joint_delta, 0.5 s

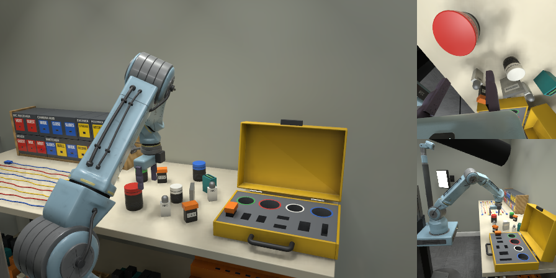R joints 12 42 39 96 -48 63 111, 584 118 109, 0 0 -100, 100 -1 0, 70. Torso joints 490. Base. Camera -336 -465 544, 89 37 -27, 38 -93 -2

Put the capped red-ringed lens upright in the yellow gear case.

R422522494449492529541500 B500500500
